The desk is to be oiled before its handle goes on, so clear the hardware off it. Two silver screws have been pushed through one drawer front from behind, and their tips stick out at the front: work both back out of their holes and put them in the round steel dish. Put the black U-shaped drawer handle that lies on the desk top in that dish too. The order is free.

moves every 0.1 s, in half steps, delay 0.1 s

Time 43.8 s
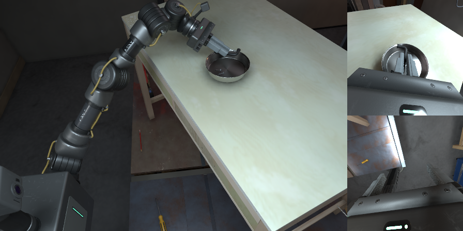C551 R478697212500600500509500400110e417628189 L531637425580547464459501409009e432643411

hold
L504516499
L508534497
L511546494e497518528
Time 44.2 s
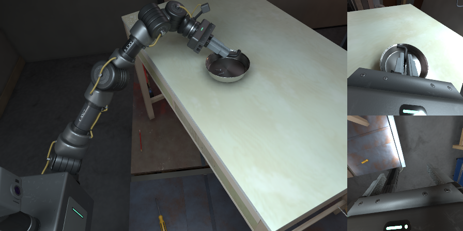C551 R478697212500600500509500400110e417628189 L532640425580547464459501409009e431644413

L511546494
L510540493
L506528494
L503512497
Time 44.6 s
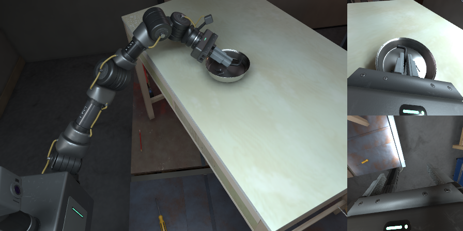C551 R478697212500600500509500400110e417628189 L534648424580547464459501409009e431647418

L499504499499500501510
hold
hold
hold
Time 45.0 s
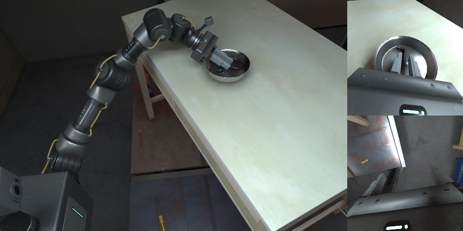C551 R478697212500600500509500400110e417628189 L534649423580548464459500409019e430648419

hold
hold
hold
hold
L500500500
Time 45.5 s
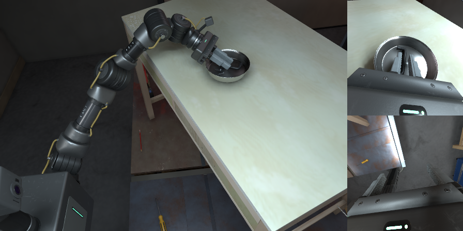C551 R478697212500600500509500400110e417628189 L534649423580548464459500409019e430648419

hold
L497494500
L492482503
L482464507
